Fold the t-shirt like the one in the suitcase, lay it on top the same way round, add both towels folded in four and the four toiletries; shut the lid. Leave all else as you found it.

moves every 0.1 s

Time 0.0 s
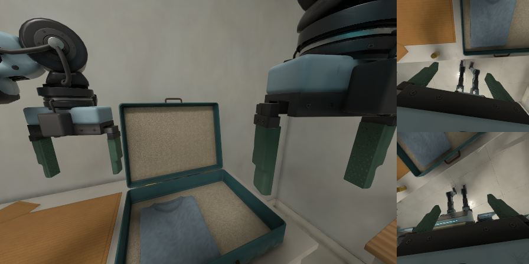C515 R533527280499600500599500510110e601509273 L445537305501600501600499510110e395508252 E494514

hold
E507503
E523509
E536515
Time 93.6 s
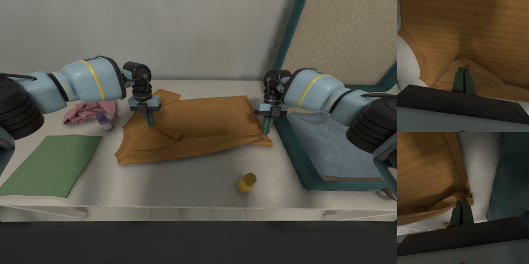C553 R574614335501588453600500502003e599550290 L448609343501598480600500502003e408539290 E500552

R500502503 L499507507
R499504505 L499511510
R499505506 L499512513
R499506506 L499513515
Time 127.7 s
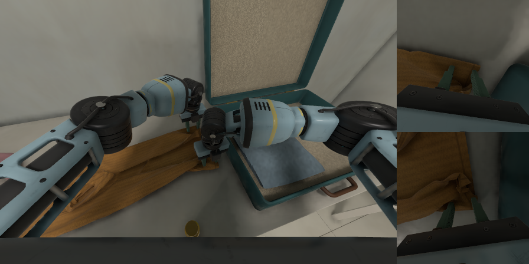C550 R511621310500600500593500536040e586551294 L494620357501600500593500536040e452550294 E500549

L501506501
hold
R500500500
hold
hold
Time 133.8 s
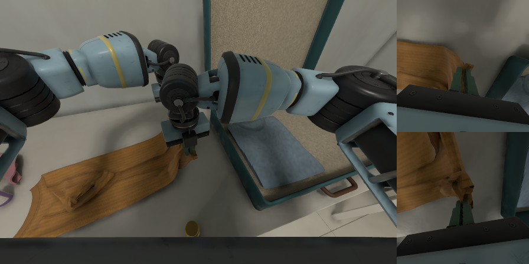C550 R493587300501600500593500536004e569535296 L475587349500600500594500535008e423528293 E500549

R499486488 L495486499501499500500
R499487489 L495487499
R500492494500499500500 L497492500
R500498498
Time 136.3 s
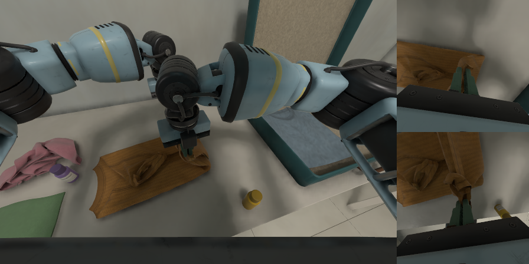C550 R492583297500600500593500536004e570532296 L473583349500600500593500536008e421526292 E500549

B484537500
B485536500
B486534500
B487532501
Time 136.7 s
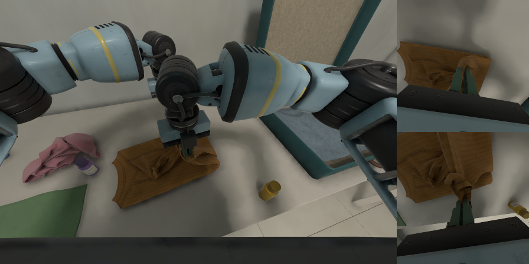C550 R492583297500600500593500536004e570532296 L473583349500600500593500536008e421526292 E500549

B487529500
B488526500
B490523500
B492520501
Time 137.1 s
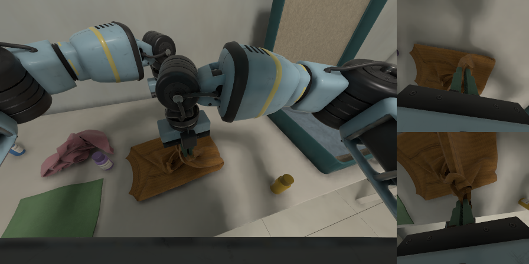C550 R492583297500600500593500536004e570532297 L473583349500600500593500536008e421526292 E500549

B493517500
B495513500
B496509500
B498505500
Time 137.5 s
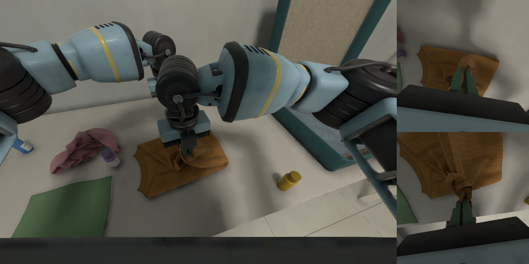C550 R492583297500600500593500536004e570532296 L473583349500600500593500536008e421526292 E500549

hold
hold
hold
hold
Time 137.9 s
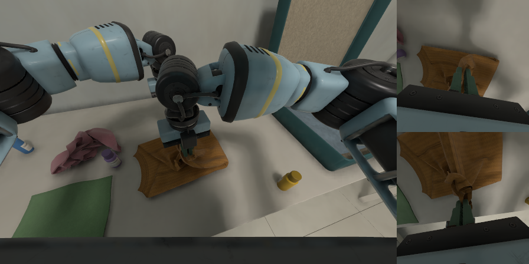C550 R492583297500600500593500536004e570532296 L473583349500600500593500536008e421526292 E500549

hold
hold
hold
hold
R497504499 L497504499
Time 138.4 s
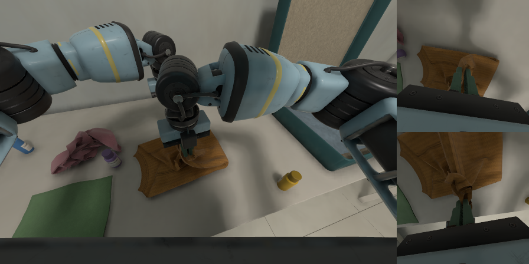C550 R492583297500600500593500536004e570532296 L473583349500600500593500536008e421526292 E500549

R494510497 L494509497
R490516496 L489516496500499500500
R488519495500499500500 L487519495
R486520494 L486521494
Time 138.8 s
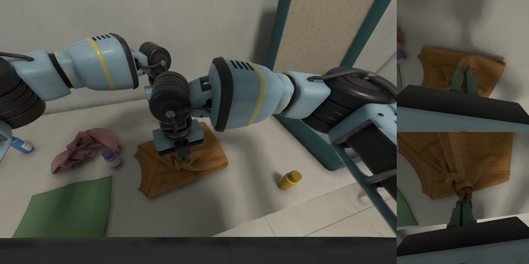C550 R488590295500600500593500537004e566535297 L469590347500600500593500537008e416528291 E500549

R486520494500499500500 L486520494500499500500
R486520494 L485519493
R486519494500499500500 L485519493
R486519494 L485519493500499500500
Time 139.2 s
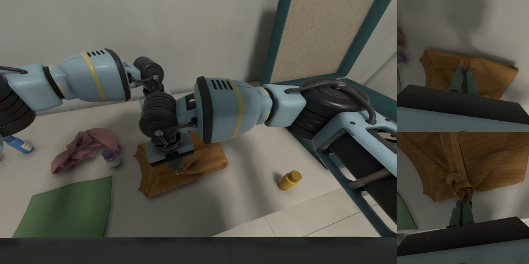C550 R482597292500600500593500538004e560540297 L463597345500600500593500538008e410532290 E500549

R486519494500499500500 L485519492
R485518493 L485519492
R485518494 L484518492
R485517494 L483517491500499500500
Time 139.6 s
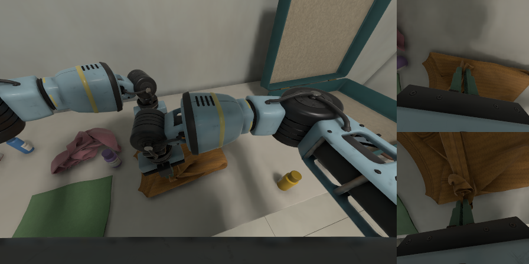C550 R475606289500600500592500539004e553545296 L456606341500600500592500539008e403536287 E500549

R484518494500499500500 L484517491
R484517494 L484517490
R485516494 L484516490e488503494
R487513495 L486513492499499500500
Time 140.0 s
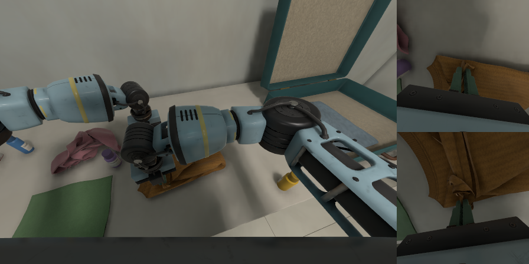C550 R469613287501600500592500539004e546549294 L449614337500600500592500539008e397538284 E500549

R490509497 L490509494
R495505499
R499502499500499500500
hold
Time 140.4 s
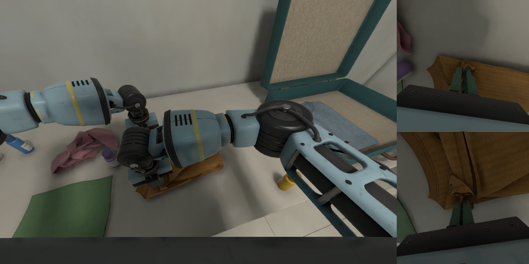C550 R467615286500600500592500540004e543551294 L447615335500600500592500540008e395539283 E500549

L500500500
R500500500500500500537 L500500500500500500532
hold
hold
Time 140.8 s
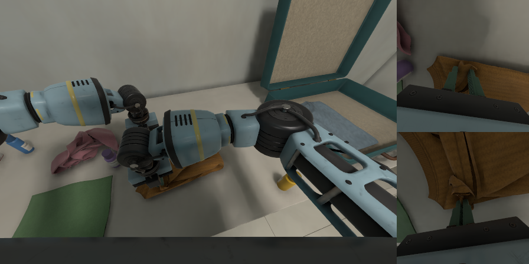C550 R467615286500600500592500540004e543550294 L447615335500600500592500540032e395539283 E500549

hold
hold
hold
hold
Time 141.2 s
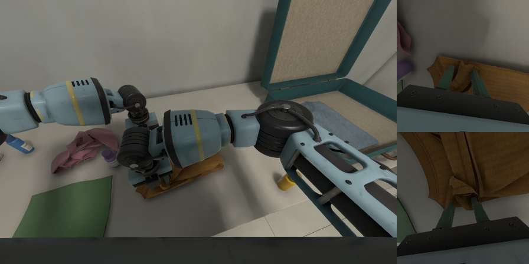C550 R467615286500600500592500540041e543550294 L447615335500600500592500540040e395539283 E500549

hold
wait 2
R499492500 L499493499
R497484499 L497485499
R497476499500500501500 L497476500501500500500
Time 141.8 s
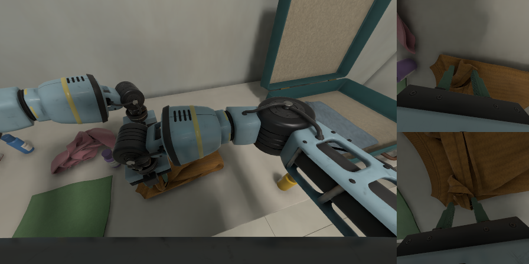C550 R467612286500600500592500540041e543549294 L446612335500600500592500540040e394538282 E500549

R497472499 L497472500
R500475500 L498475500
R501481500 L500480500500501501500
R504484502500501500500 L501483501
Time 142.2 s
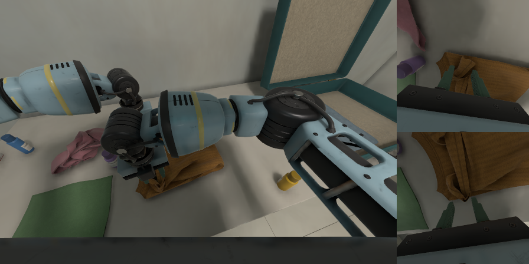C550 R466602286500600500592500540041e543543294 L446602335500600500592500540040e392533281 E500549

R507485503 L502483502
R510486504500501500500 L502485502
R513487505 L503485502500501500500
R516487506500501500500 L504486502
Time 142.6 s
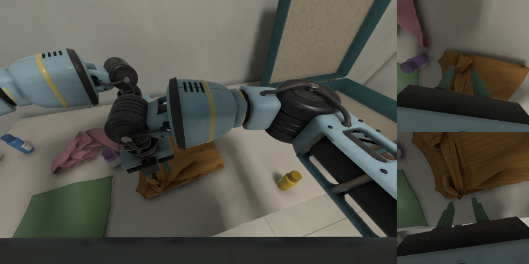C550 R471595288500600500592500539041e548540295 L447594336499600501592500538040e393530281 E500549

R518487507 L506486503
R521488508 L506487504
R524490509 L506488504500501500500e507491503
R527491511500501500500 L508489504
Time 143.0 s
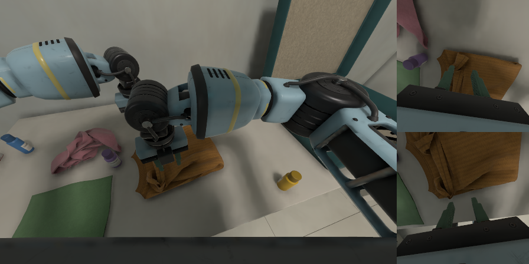C550 R481590291499600500592501538041e557538296 L450588337499600501593500538040e396527282 E500549

R529491512 L509490505
R531491513 L510490506
R534492514 L510491506500501500500
R537493515499501499500 L511492507
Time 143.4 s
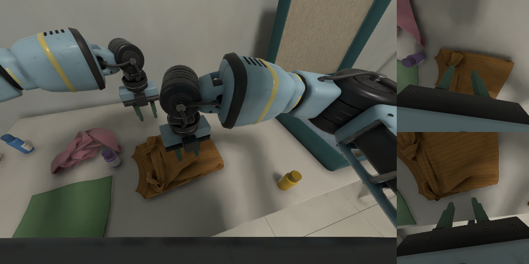C550 R494586298499600500593501537041e570536297 L454584340500600501593500537040e400525284 E500549

R540494515e536496495 L512494507500501500500
R543495516500501500500e541495492 L514494508
R545496517 L515495508
R547497518 L516497508500501500500
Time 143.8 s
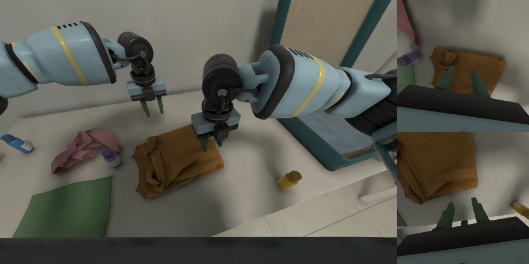C550 R513584305499600500593501536041e587535294 L460582343500600501593500536040e406524287 E500549

R548498519 L515498508
R541499516500501500500 L513498507
R530500512 L510499506
R516500506 L506500503
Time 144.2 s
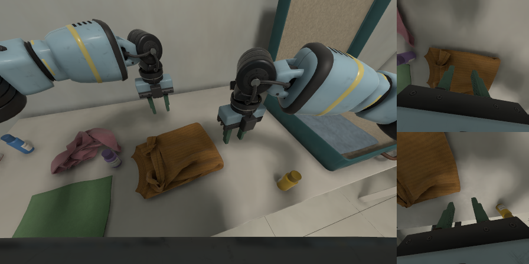C550 R528584311499600500594501535041e602536288 L465581346500600500594500535040e412525289 E500549

R505500502500500499500
R500500500
hold
hold
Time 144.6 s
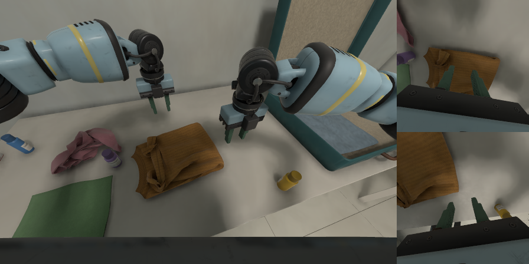C550 R529584312500600500594500535041e603536288 L465581346500600501594500535040e413525290 E500549

B504495497
B511487492
B518479488
B522475486
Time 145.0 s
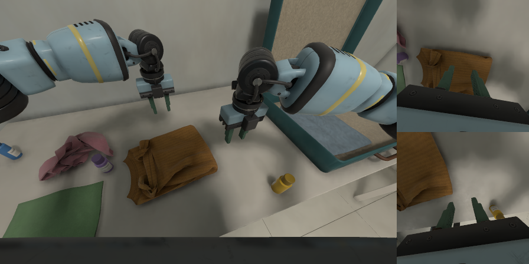C550 R529584312500600500594500535041e601536287 L465581346500600501594500535040e411525288 E500549

B521476486
L499500500 B515483490
B506492495
hold
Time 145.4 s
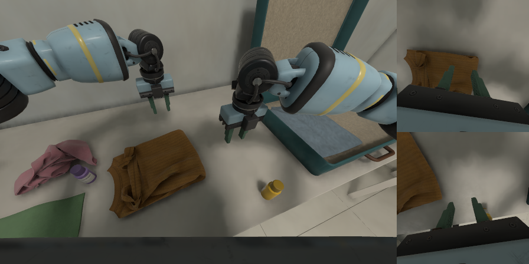C550 R529584312499600500594501535041e602536287 L465582346499600500594500535040e412525289 E500549

hold
hold
hold
hold
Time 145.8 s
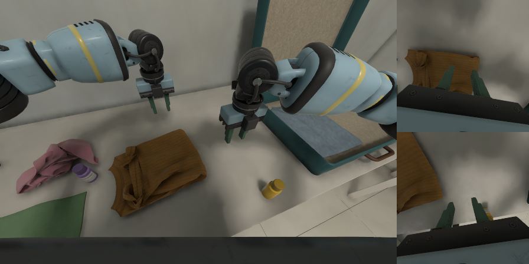C550 R529584312500600500594500535041e602536288 L465582346500600501594500535040e413525289 E500549

hold
hold
R499500499500504500500
R499500499501508501500 L501500499500499500503
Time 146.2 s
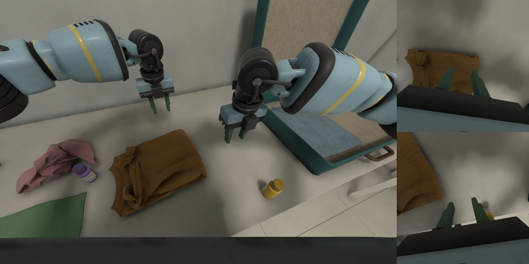C550 R529584311500600500595500531041e603536288 L465582346500600501593500535041e413525290 E500549

R498500498501513501500 L501500498499499500500
R497500497501517501503 L501500498499498500500
R496500496501518501500 L501501499499498499500
R496500497502518501500 L502502499
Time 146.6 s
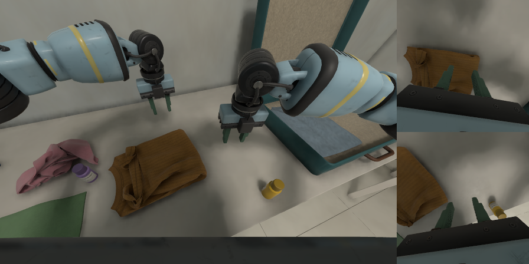C550 R528584310498600502600502508044e603536288 L466582346500600499593500538043e413525290 E500549

R496500497502518501500 L502502498499499500500
R496500497501519502503 L502501498499498500503
R496500496501519502500 L502501499499498500500
R496500496501518501500 L503502499499498499505
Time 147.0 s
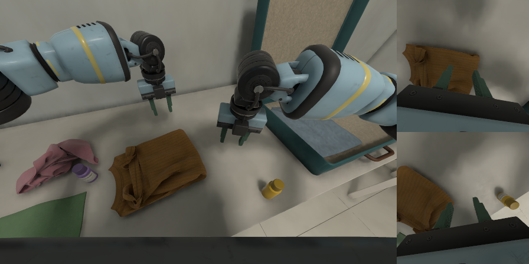C550 R526584308497600505598504480047e603536288 L467582345501600498592500540048e413525290 E500549

R496500497502518501500 L503502499
R496500497502518501503 L502502499499499500500
R496500497501518502500e499495500 L503502499499498500500
R496500497501518502500e499495500 L503503499499498500500
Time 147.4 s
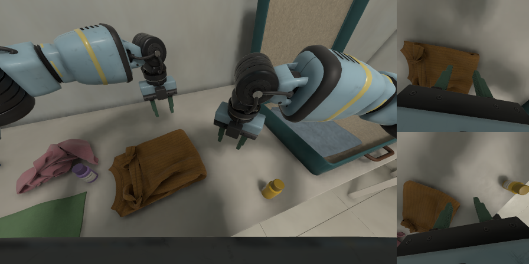C550 R524584307496600508589507454050e602535288 L468583345501600497591500542048e414526290 E500549

R496500497501519502500 L503502500499499499500
R495500496501519502500 L503503500499499499504
R495501496501518502500 L503503500499499500500
R495502496501518503504 L504504500
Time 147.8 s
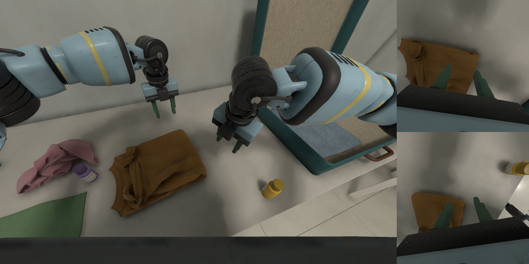C550 R522585306496599510572510432051e601535289 L469585345502600495590501544052e415527291 E500549

R495503496501518503500 L505505501
R495503496501518503500 L505506501499500500503
R495504496501518503500 L505506501
R495505496501518503503 L505506501
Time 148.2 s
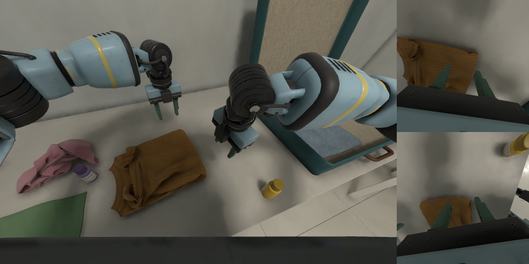C550 R520586304494599513551514415057e600536289 L471587345502600494590501544055e418528292 E500549

R495505496501518503500 L505506502
R494506496501518503500 L506507502500500499500
R494506496501518503500 L506508501
R494506496501518503500 L505508501499500500504
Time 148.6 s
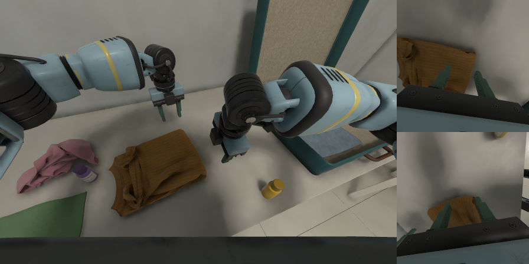C550 R518588302494599515525516405057e599538290 L474591346503600494590500544055e420530293 E500549

R494506497501518504500 L505508501
R495507497501518504503e495503502 L505508501
R495507497501518503500e496501502 L504507500
R494506498501518503500 L503507500499500499500
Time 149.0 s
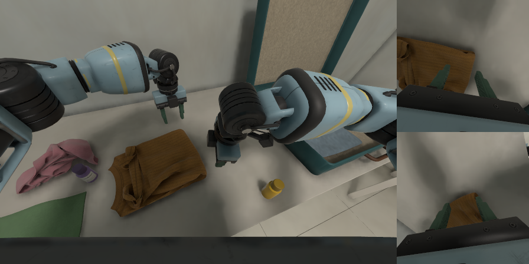C550 R515591301493598518501518402060e597539291 L475593346502600493590501544059e422532293 E500549

R493506498501518504500 L503506500
R494508498500518505500 L503508500
R494507499500518505500 L503506500
R493507499500518505500 L503506500
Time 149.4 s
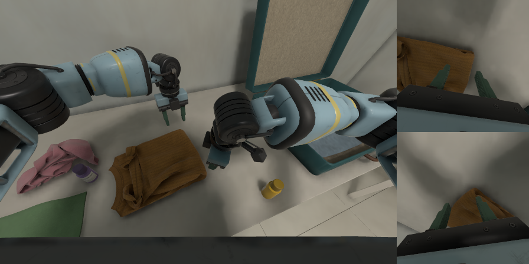C550 R513594300492598520473517405060e595542291 L477596346503600492590501544059e423534294 E500549

R493507499501518505500 L503507500
R493507499501518506500 L503507500
R493508499501517506500 L503507500
R493508499501517505500 L502507500499500500500
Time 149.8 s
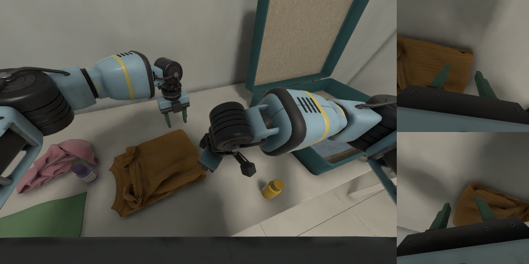C550 R509597299489597523445514417060e593546292 L478600346503600492590501544059e424536294 E500549

R493509499500518505500 L502507500
R493509499500518505500 L502507500
R493509500501518505500e494507502 L502507500
R493510500501517505500 L501507500
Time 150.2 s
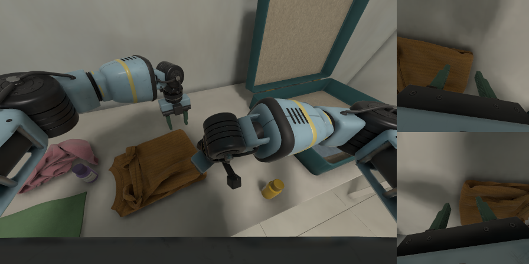C550 R506601299488596527424509435060e590550293 L479602346503600491590501544059e426537294 E500549

R493510499501517505500 L501507500
R494509500501517505500 L501506500
R495508500501514504500 L501506500
R496506500500510503500 L501504500
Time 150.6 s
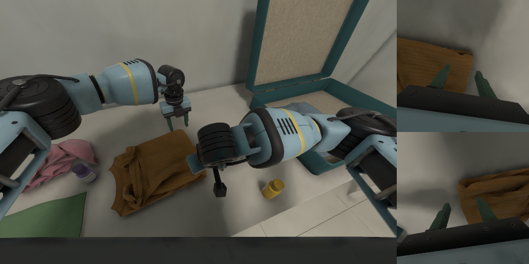C550 R504604299489595530412504452060e587554293 L479605346503600491590501544059e426539295 E500549

R497503500500505502500
hold
R500500500
R500500500500500500500
R500501500 L500501500499500500500
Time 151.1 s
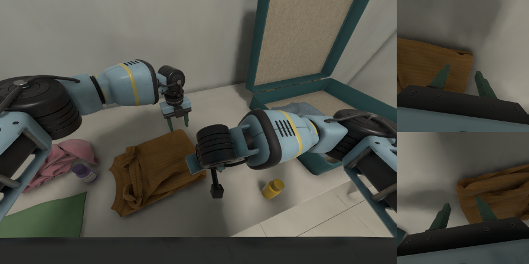C550 R503605299488595530410503456060e586555293 L480605346503600491590501544059e426539295 E500549

R500505501499501501500 L500505500
R499510501499501502500 L501509499499500502500
R498515503499501504500 L502515499499500504500
R497519504498501505500 L503519499498499505500
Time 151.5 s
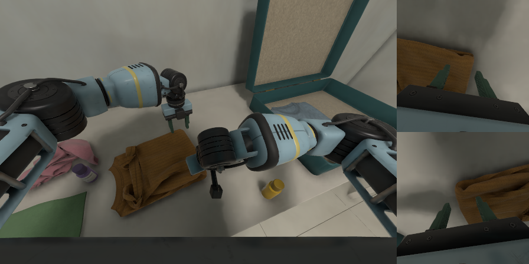C550 R503609300486595529409499458060e588558292 L480609346500599490590504544059e429541295 E500549

R497522504498501506500 L502522499498499505500
R497522504498501505500 L502521499498499504500
R498518503498501504500 L502517499498499504500
R498512502499501503500 L502511500
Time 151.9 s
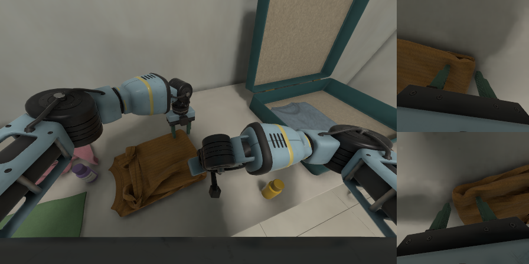C550 R501617301480594526409492459060e590565289 L481617345495599486589511545059e436546295 E500549

R499506501 L501506500500500502500
R499502500500500501500 L500502500
R500500500 L500500500500500500500
hold
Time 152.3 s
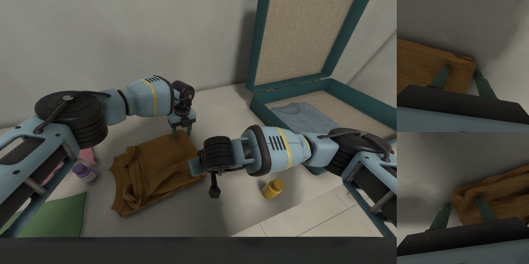C550 R501619301478594526409490460060e591566289 L481619345493599486588513545059e437547295 E500549

L500500500
R500501500 L500501500
R500502500 L500502500
R500503500 L500503500
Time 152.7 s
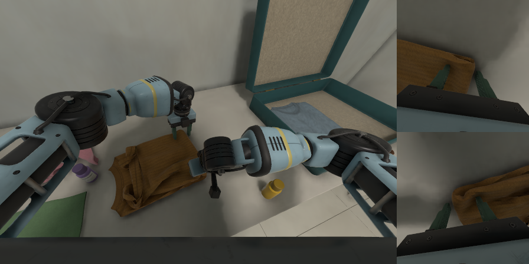C550 R501620301478594526409490460060e591566289 L481620345493599486588513545059e437547295 E500549

R500503500 L500503500
R500503500 L500503500
R500503500 L500503500
R500503500 L500503500
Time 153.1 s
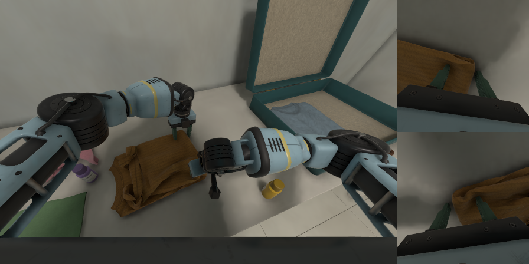C550 R501621301478594526409490460060e591567289 L481621345493599486588513545059e438548295 E500549

R500503500500500500493 L500502500500500500494
L500502500
R499501500500500500492 L499501499500500500491
R498500500 L499501499
